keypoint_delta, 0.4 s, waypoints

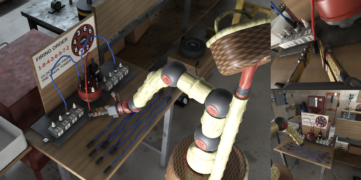R -243 1400 1232, -87 46 17, 41 47 78, 25. Base. Camera 1440, 0 70 71, 100 0 0

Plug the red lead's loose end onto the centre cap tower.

R491504502 B500500500
